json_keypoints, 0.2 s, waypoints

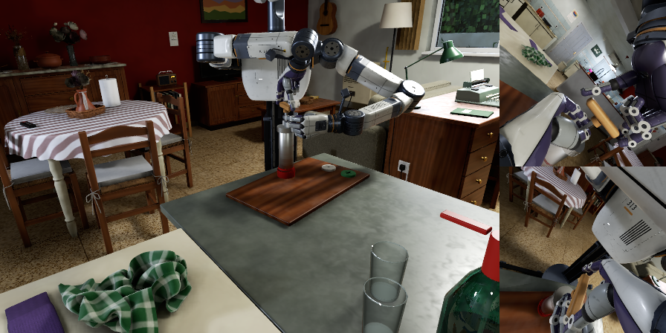R 393 71 279, 1 -1 -100, -90 -44 0, 96, tips 15 -13 122, 24 106 124, 6 106 126, -10 40 66, -21 39 60. L 398 76 231, -45 -89 0, -89 45 0, 4, tips 14 -35 124, 21 -53 126, 5 -54 126, -10 -43 56, -22 -42 51. Base. Camera 1546 171 519, -91 -19 -37, -19 98 -4
{"right": {"points": [392.4, 72.3, 399.1, 445.3, 97.0, 279.3, 341.4, 45.5, 278.9], "thumb": [15.5, -12.9, 122.5], "index": [24.0, 106.0, 124.2], "middle": [6.5, 106.4, 125.5], "ring": [-9.7, 40.1, 65.8], "little": [-21.4, 38.7, 59.9]}, "left": {"points": [451.3, 182.9, 230.7, 387.2, 80.8, 230.6, 408.3, 70.3, 230.5], "thumb": [13.5, -35.3, 124.3], "index": [20.8, -53.4, 125.5], "middle": [5.2, -54.4, 125.7], "ring": [-9.9, -42.8, 55.6], "little": [-21.9, -41.9, 50.7]}, "base": [0.0, 0.0, 0.000]}

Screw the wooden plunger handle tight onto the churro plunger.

{"right": {"points": [392.2, 72.0, 398.4, 445.2, 96.9, 278.6, 341.3, 45.4, 278.1], "thumb": [15.2, -13.5, 122.2], "index": [24.0, 105.9, 124.5], "middle": [6.7, 106.8, 125.7], "ring": [-9.8, 40.3, 65.4], "little": [-21.2, 38.6, 60.0]}, "left": {"points": [451.3, 183.2, 230.4, 388.8, 80.3, 230.3, 406.7, 71.3, 230.3], "thumb": [15.9, -57.5, 116.0], "index": [19.6, -36.2, 117.0], "middle": [5.2, -48.0, 122.6], "ring": [-10.1, -42.6, 55.7], "little": [-21.4, -41.5, 51.1]}}
